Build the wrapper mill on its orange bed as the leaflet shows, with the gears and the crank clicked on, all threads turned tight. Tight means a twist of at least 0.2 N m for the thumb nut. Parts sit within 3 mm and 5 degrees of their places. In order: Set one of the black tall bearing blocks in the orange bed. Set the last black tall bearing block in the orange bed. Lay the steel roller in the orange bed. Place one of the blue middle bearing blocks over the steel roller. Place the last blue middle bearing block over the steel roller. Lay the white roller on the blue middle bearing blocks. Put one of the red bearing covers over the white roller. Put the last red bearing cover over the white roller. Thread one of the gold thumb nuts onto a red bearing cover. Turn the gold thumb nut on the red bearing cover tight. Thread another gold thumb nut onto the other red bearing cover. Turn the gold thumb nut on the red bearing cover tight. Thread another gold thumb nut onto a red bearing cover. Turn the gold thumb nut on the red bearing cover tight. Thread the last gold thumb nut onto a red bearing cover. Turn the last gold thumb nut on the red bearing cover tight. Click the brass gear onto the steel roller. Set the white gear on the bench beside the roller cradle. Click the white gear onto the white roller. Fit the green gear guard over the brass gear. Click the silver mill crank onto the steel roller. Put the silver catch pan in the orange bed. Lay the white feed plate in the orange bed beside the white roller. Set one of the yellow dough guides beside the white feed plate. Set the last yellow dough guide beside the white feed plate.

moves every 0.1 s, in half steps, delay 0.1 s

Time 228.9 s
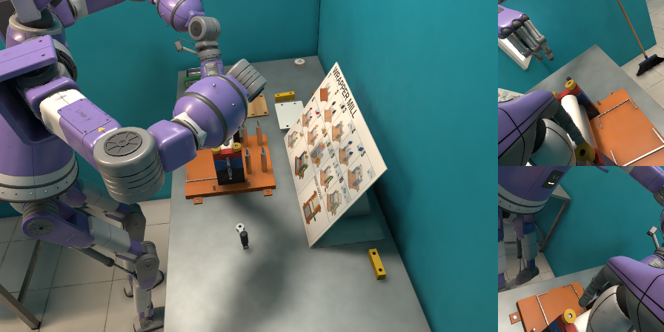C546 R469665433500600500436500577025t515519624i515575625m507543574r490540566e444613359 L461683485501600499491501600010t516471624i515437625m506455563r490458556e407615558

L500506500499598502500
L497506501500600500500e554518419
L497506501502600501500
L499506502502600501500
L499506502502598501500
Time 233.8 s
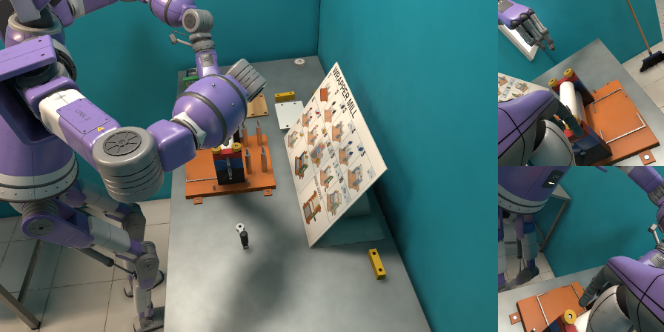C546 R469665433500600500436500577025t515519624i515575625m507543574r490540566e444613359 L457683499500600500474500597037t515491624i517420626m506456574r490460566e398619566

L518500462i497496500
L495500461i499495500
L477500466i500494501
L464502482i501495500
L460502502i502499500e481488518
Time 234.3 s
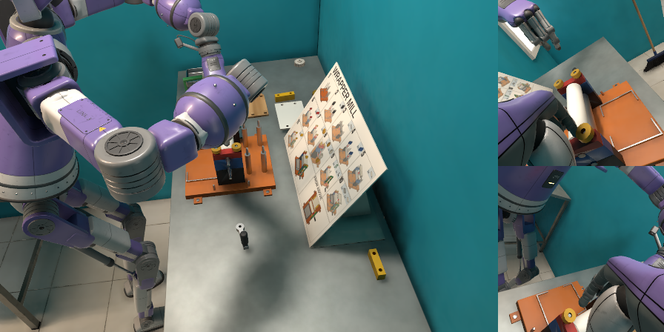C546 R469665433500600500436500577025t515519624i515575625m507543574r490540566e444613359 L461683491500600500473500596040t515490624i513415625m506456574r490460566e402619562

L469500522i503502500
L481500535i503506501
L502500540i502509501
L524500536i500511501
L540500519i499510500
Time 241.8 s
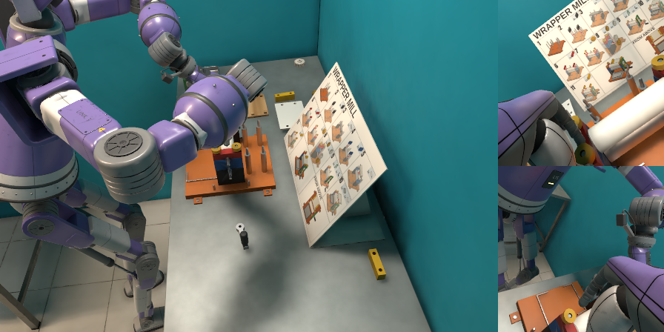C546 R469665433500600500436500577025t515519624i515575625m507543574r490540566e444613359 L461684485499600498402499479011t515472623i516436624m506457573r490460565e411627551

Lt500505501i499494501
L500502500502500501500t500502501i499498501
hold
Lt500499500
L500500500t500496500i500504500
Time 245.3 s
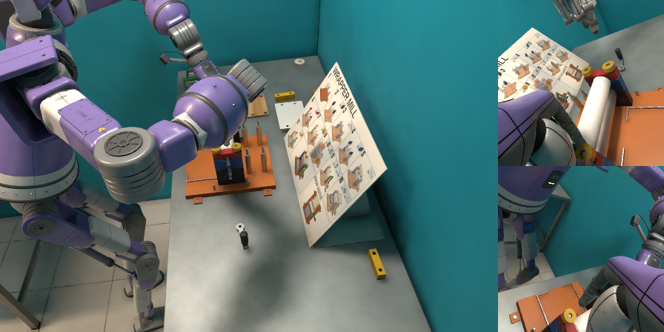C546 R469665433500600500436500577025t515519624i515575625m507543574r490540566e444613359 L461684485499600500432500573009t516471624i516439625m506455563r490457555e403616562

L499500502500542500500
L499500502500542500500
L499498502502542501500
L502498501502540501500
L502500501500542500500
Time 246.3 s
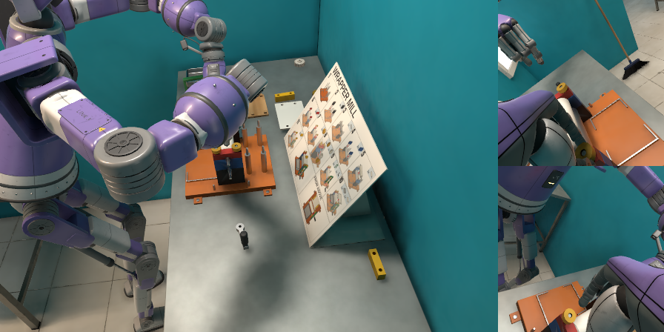C546 R469665433500600500436500577025t515519624i515575625m507543574r490540566e444613359 L461684485499600500498500600008t516470624i516438625m506455563r490457555e408623556

L499498502502542501500
L502500501502540501500e523500471
L502500501502540501500t504462481i508540477
L499498502501540498500
L499498502501540498500
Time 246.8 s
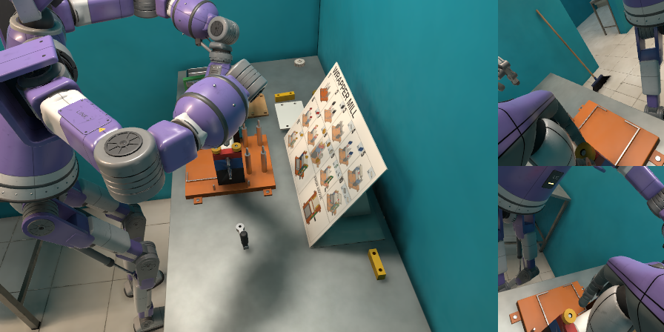C546 R469665433500600500436500577025t515519624i515575625m507543574r490540566e444614359 L461684485499600501534500594008t516469624i515437626m506455563r490457555e414625549

L501498503502540501500
L502498501502540501500
L500498500502542501500
L499498502500540500500e520492463
L499498502500540500500
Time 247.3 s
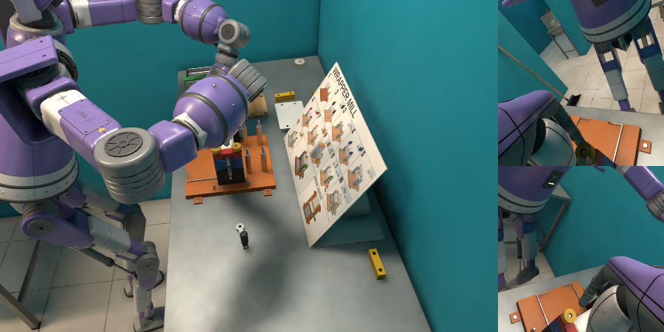C546 R469665433500600500436500577025t515519624i515575625m507543574r490540566e444613359 L461684485500600500568500573008t518469624i515437626m506455563r490457555e420626538

L499498502503540499500
L499500502503540499500
L499498502502540501500t501463482i509541477
L499498502502542501500
L501498503501540498500
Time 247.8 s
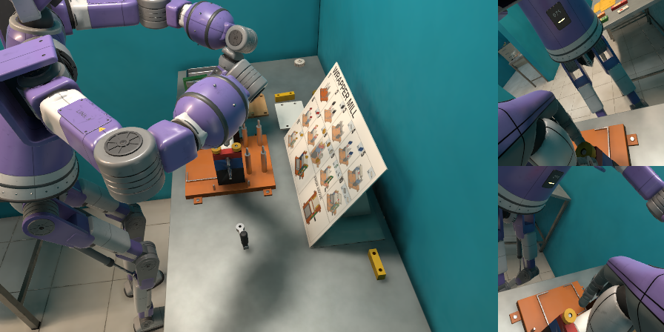C546 R469665433500600500436500577025t515519624i515575625m507543574r490540566e444613359 L461684485500600501588500548008t520469624i515437626m506455563r490457555e423625531

L500498504501542498500t498463482e513488471
L498498504503540499500
L500500500500492500500
hold
Lt496464482i509542476
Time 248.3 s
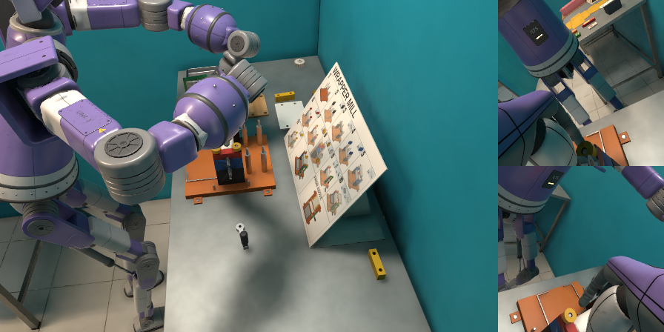C546 R469665433500600500436500577025t515519624i515575625m507543574r490540566e444613359 L461684485500600500594500535007t519468624i515437626m506455563r490457555e425625527

L500500500
hold
hold
L500500500500504500500t497464482
L500500500500518500500
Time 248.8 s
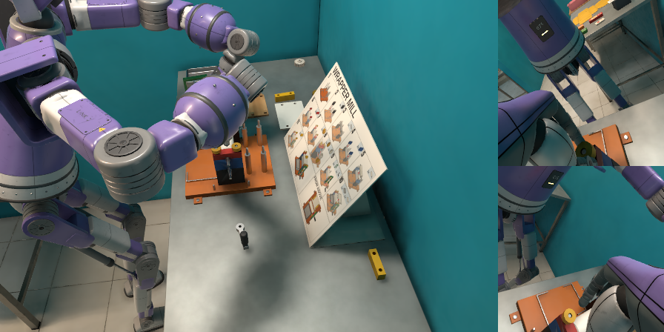C546 R469665433500600500436500577025t515519624i515575625m507543574r490540566e444613359 L461684485500600500594500535008t519468624i515437626m506455563r490457555e425625527

L500500500500532500500
L500500500500540500500
L500500500501540498500t495464482
L499500502501530498500
L501500503500522500500
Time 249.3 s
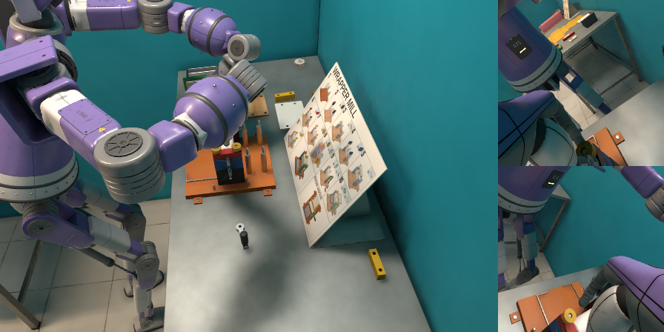C546 R469665433500600500436500577025t515519624i515575625m507543574r490540566e444613359 L461684484501600499600499506007t521468624i515437626m506455563r490457555e426624521

L500500500500500500500t493464482
hold
hold
Lt492464482i508543475
hold
hold
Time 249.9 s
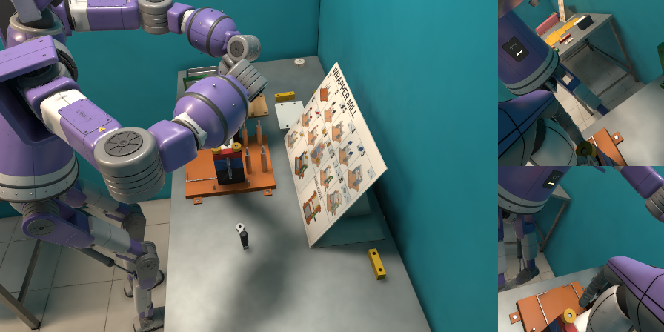C546 R469665433500600500436500577025t515519624i515575625m507543574r490540566e444613359 L461684485500600499600500507008t520468624i515437626m506455563r490457555e426625521

L500500500500508500500
L500500500500520500500
L500500500500528500500t491464482
L500500500500530500500
L500500500501522498500
L500500500501512498500
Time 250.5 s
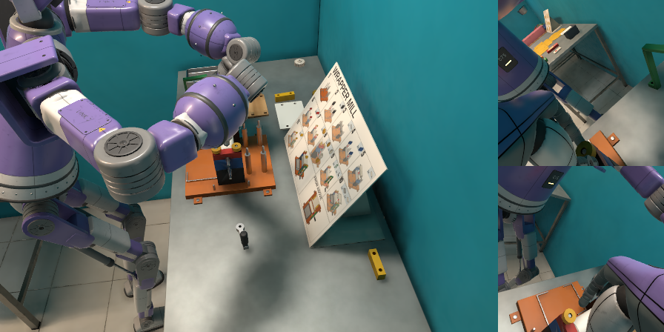C546 R469665433500600500436500577025t515519624i515575625m507543574r490540566e444613359 L461684484500600499599500489008t520468624i515436626m506455563r490457555e427624518

Lt489464482
hold
Lt492465483i508542476
Lt494483494i504522492
L500498500t500501500i500500501
Li500499500
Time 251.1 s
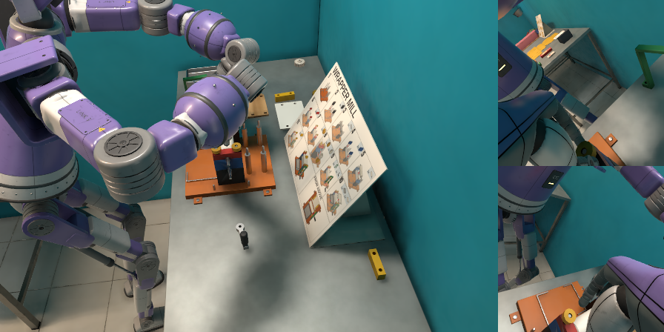C546 R469665433500600500436500577025t515519624i515575625m507543574r490540566e444613359 L461684484500600499599499487008t521469624i515436626m506455563r490457555e427624518

L502498501t499501500i500498500
L502496501t498501500i500499499
L500494500t499503499i500498499
L500494500t497509500i500493499m500499503r500502504
Lt496508500m500500506r500503506
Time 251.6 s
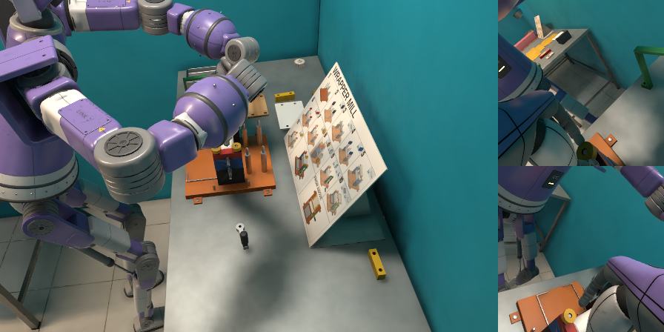C546 R469665433500600500436500577025t515519624i515575625m507543574r490540566e444613359 L461683485501600499599499486014t520472624i515432625m506455563r490457555e427624518

Lt496505501i500497500r500503507
Lm500500506r500501506
Lt498501500i501500500m500501505r500500504
L498486499t499503500i500498500m500500502r500499503
L499466497i500498500m500500502
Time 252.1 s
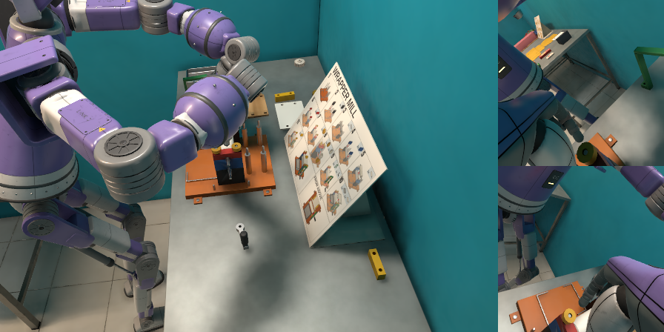C546 R469665433500600500436500577025t515519624i515575625m507543574r490540566e444613359 L461682484501600499599499486024t515480624i515426625m506456572r490460565e427623519

L494452478493498491500m500500502e498468521
L487454449481496479500e492468540
L485456422469490471500m500501501
L491464403459484474500
L499470406458484480500
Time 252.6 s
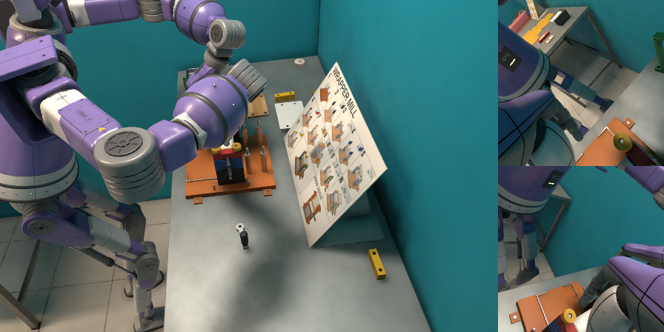C546 R469665433500600500436500577025t515519624i515575625m507543574r490540566e444613359 L459671472516597484598482492026t515482624i515425625m506456574r490460566e426618525

L505476422464486487500e497504507
L506484450476490494500e498494504
L502492479
hold
L500500500498500499500
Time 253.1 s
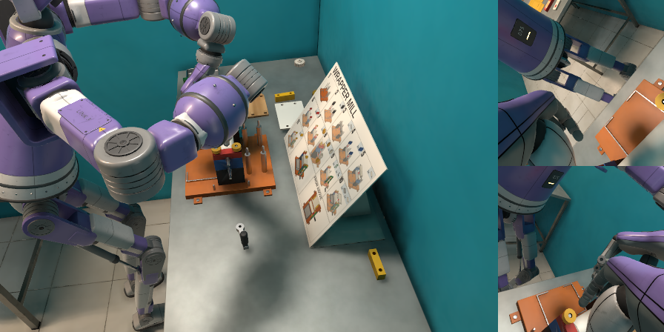C546 R469665433500600500436500577025t515519624i515575625m507543574r490540566e444613359 L460667457526591466596474505026t515482624i515425625m506457574r490460566e425618526

hold
hold
B501502500
B505506500
L501500503 B510512500
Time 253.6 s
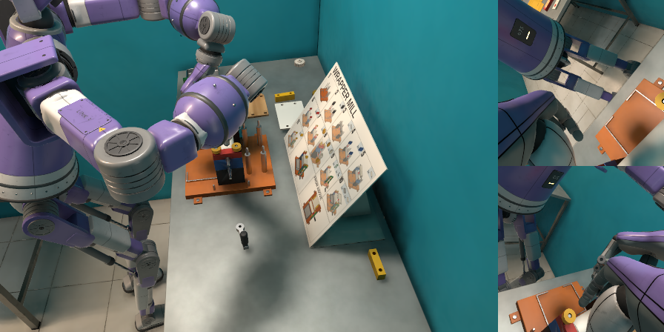C546 R469665433500600500436500577025t515519624i515575625m507543574r490540566e444613359 L460667458526590466596474506026t515482624i515425625m506457574r490460566e425618527

B515518500
B520524500
B524529500
B527533500
B528535500
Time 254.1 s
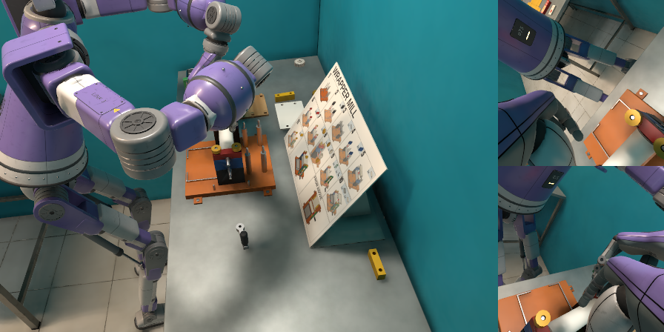C546 R473665447500600500436500577025t515519624i515575625m507543574r490540566e447613372 L464667472526590466596474506026t515482624i515425625m506457574r490460566e429618540

B529536500
B530537500
B531537501
B529535501
B526532500
